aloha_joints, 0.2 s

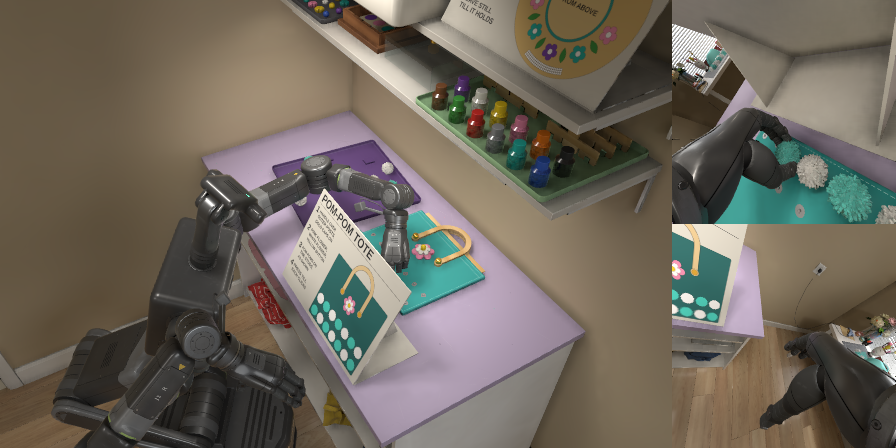R joints 57 111 17 123 118 -94 37, 319 -347 1043, 0 0 -100, 100 0 0, 96, tips 15 -12 123, 21 106 124, 4 106 125, -13 107 122, -28 104 102. L joints 110 43 -78 85 119 -79 -51, 562 149 845, 1 0 -100, 5 100 0, 28, tips 15 -26 124, 24 -68 125, 6 -69 124, -10 -43 56, -22 -42 51. Torso joints 101. Base. Camera 514 -955 2060, -6 73 -68, 100 6 -3
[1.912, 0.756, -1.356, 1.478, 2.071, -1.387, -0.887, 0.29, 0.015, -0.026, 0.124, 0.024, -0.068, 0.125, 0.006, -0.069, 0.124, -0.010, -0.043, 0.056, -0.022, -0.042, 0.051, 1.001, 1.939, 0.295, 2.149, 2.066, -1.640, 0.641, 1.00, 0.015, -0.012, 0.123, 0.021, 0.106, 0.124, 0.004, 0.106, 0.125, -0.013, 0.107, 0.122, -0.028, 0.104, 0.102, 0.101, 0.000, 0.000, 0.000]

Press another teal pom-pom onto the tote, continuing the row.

[1.920, 0.751, -1.361, 1.468, 2.078, -1.398, -0.887, 0.14, 0.019, -0.059, 0.111, 0.022, -0.053, 0.120, 0.006, -0.054, 0.119, -0.010, -0.043, 0.056, -0.021, -0.041, 0.052, 1.000, 1.936, 0.292, 2.152, 2.063, -1.638, 0.643, 1.00, 0.015, -0.012, 0.123, 0.021, 0.106, 0.124, 0.004, 0.106, 0.125, -0.013, 0.107, 0.122, -0.028, 0.104, 0.102, 0.102, 0.000, 0.000, 0.000]
